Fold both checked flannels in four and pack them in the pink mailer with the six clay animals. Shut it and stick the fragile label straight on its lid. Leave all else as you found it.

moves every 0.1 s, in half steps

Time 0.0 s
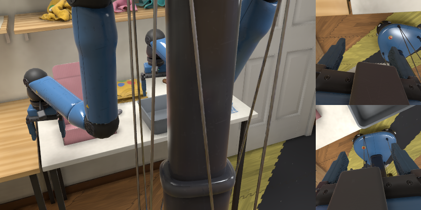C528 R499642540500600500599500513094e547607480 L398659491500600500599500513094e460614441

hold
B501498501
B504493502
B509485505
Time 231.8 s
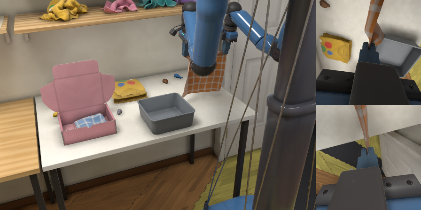C528 R588636640492598518465480591002e634611569 L534629619492598520535521409002e545610538

hold
hold
R500500500
hold
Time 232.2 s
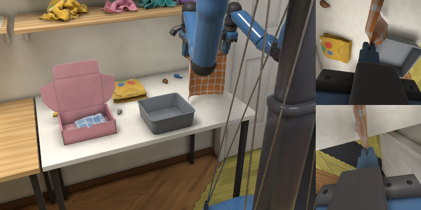C528 R588636640492598518465480591002e635611569 L534629619492598520535521409002e545610538

hold
hold
hold
hold
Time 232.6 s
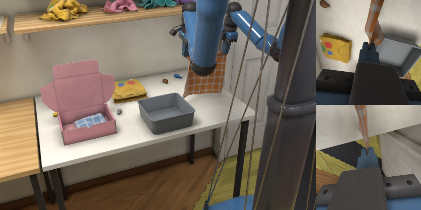C528 R588636640492598518465480591002e634611569 L534629619492598520535521409002e545610538

hold
hold
hold
hold
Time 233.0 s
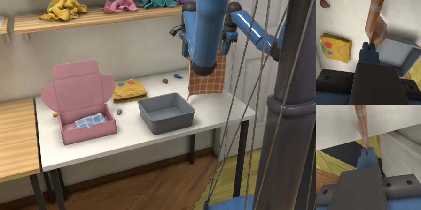C528 R588636640492598518465480591002e634611569 L534630619492598520535521409002e545610538

hold
hold
hold
hold
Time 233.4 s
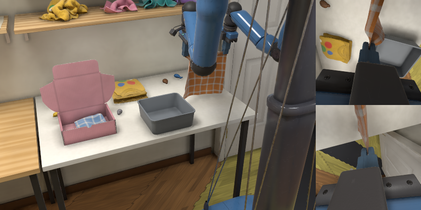C528 R588636640492598518465480591002e634611569 L534629619492598520535521409002e545610538

hold
hold
hold
hold
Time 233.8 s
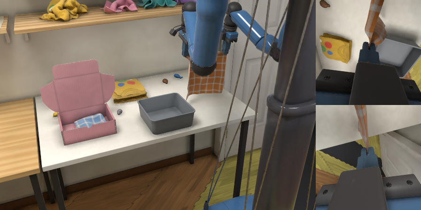C528 R588636640492598518465480591002e634611569 L534629619492598520535521409002e545610538

hold
hold
hold
hold
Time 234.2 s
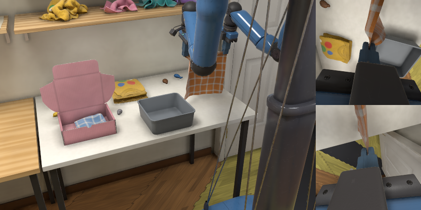C528 R588636640492598518465480591002e635611569 L534629619492598520535521409002e545610538

hold
hold
hold
hold
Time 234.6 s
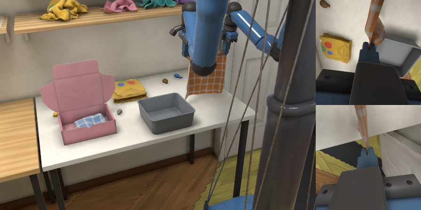C528 R588636640492598518465480591002e635611569 L534629619492598520535521409002e545610538

hold
hold
hold
hold
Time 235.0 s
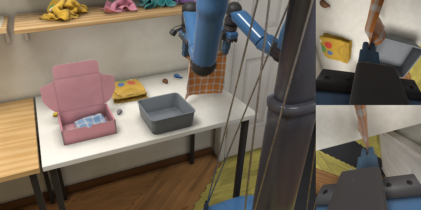C528 R588636640492598518465480591002e635611569 L534629619492598520535521409002e545610538

hold
hold
R505498491503500499500 L502498489500498504500
R508496482 L505498480499498509500
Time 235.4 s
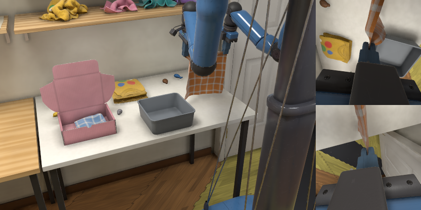C528 R588636639493598519465480591002e635611569 L535629619491598519535521409002e546610537

R512494472504500500500 L510500471500496512500
R514492464506500501500 L514500464499496513500
R516494461505500503500 L513500461498496515500
R517494463505500503500 L513500461500496516500
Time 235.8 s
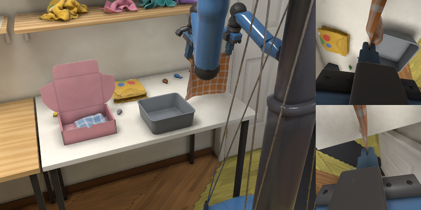C528 R591635632491597523465476591002e639613562 L537629611481596519535525410002e548612531

R514492464506500501500 L513502461501496514500
R514492464506500501500 L512502463501496514500
R513494466505500503500 L512502468499496513500
R511496469505500503500 L510502471499498513500
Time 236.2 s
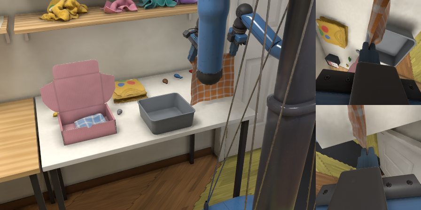C528 R594633624490596527466471589002e645614554 L540630603469593518535529411002e549613523

R509496477 L508502475500498512500
R507496483503500499500 L506502482500498507500
R505498491 L502502492
hold
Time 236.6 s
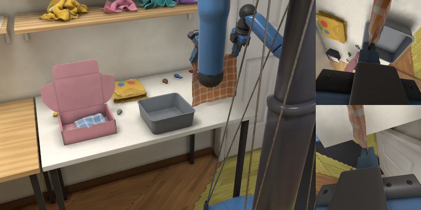C528 R596632620490595529466469589002e648614550 L541630599464591518534531411002e549614519

hold
hold
hold
hold
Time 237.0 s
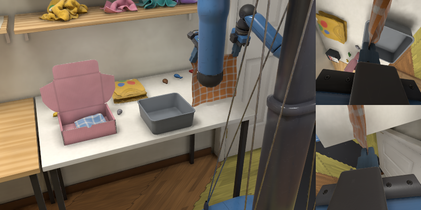C528 R596632620490595529466469589002e648614550 L541630600464591518534531411002e549614519

hold
hold
hold
hold
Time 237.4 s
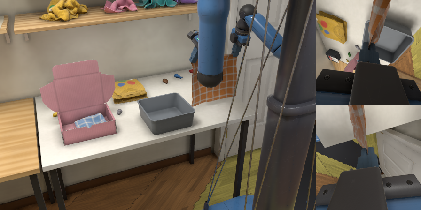C528 R596632620490595529466469589002e648614550 L541630599464591518534531411002e549614519

hold
hold
hold
hold
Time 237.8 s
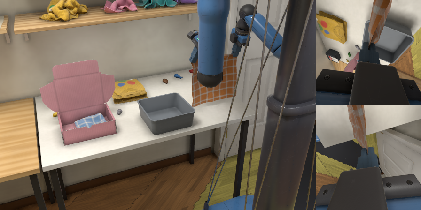C528 R596632620490595529466469589002e648614550 L541630599464591518534531411002e549614519

hold
hold
hold
hold
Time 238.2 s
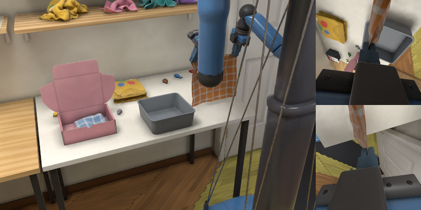C528 R596632620490595529466469589002e648614550 L541630600464592518534531411002e549614519

hold
hold
hold
R498508508499500502500 L499508506497500501500
R494520515497500501500 L496516511496500500500
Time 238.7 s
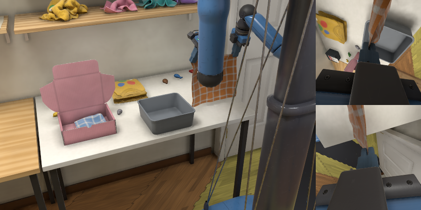C528 R596633621489595529466469589002e648614550 L541631600464592517534530411002e549614520

R491528523496500500500 L492526521495500497500
R490532529494500499500 L490534529495500497500
R488534532494500499500 L488534532494500499500
R487532534495500497500 L487532534494500499500
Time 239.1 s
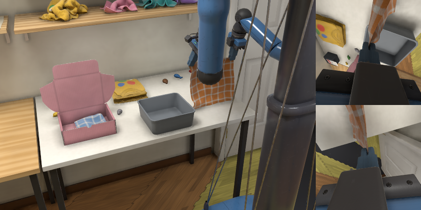C528 R594640627490597524465474590002e645614554 L539638606465593513535526410002e549613525

R488530537495500497500 L487532534495500497500
R487530534494500499500 L487530534495500497500
R487530534494500499500 L486530536494500499500
R486530536495500497500 L487530534494500499500
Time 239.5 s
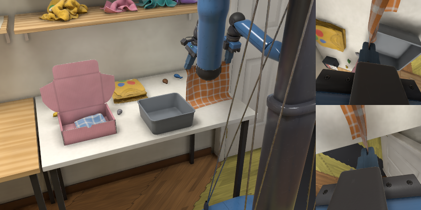C528 R591647635492598519465479591002e640613561 L536645614467594508535520409002e549612532

R486532536495500497500 L487530534495500497500
R487532534494500499500 L487530534495500497500
R487532534494500499500 L487532534495500497500
R487530534495500497500 L487532534493500496500
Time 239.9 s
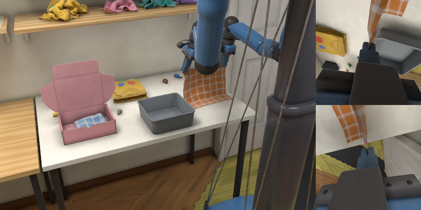C528 R587655643494599514465484592002e635611569 L533652621469595504536515408002e549609540

R488530532495500497500 L487532534492500498500
R488532532494500499500 L487532534494500499500
R488534532494500499500 L488532532495500497500
R488532532495500497500 L489532531495500497500
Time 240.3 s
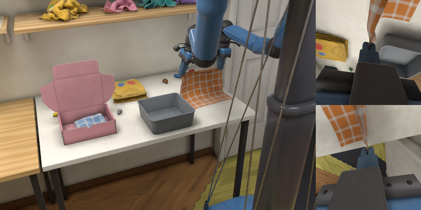C528 R585662650496599509464490593002e630608577 L530660629471596498536509407002e547605550

R487530530495500497500 L490530529497500498500
R490528524 L489526526497500498500
R493522519497500498500 L491522520
R496514514 L495516513498500499500
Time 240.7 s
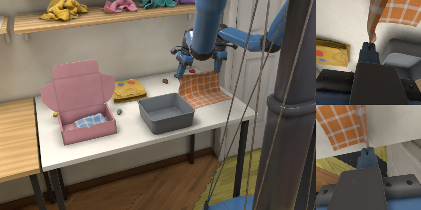C528 R582669656498600506464494593002e626604585 L528666635472596495536506407002e546601558

R498506508 L499508506
hold
hold
hold
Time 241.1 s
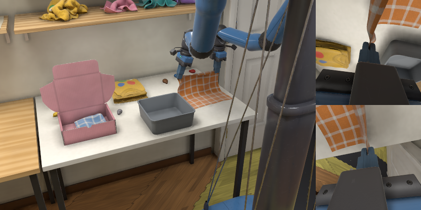C528 R582670657498600506464494593002e626603586 L527667636472596494536505407002e546600560

R501500498497500501500
hold
hold
hold
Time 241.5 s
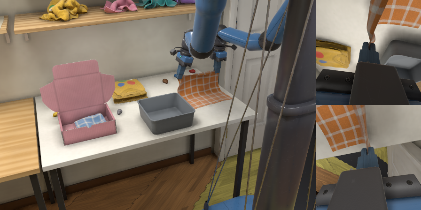C528 R582670657498600505464495593002e626603586 L527667636472596495536505407002e546600560

R498498499
hold
R502502497503500499500 L503502495
R506508490504500500500 L507508488504500500500
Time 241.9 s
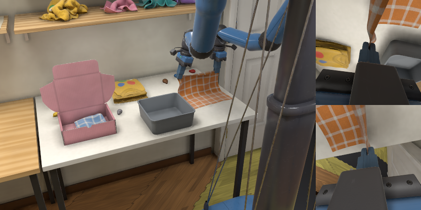C528 R582670657498600506464494593002e626604586 L528668635472596495536505407002e546600559

R510514483505500503500 L510514478509500501500
R514518476509498505500 L514518469511500502500
R516522472510498503500 L515522467512500500500
R514524471510498503500 L515524467513500501500
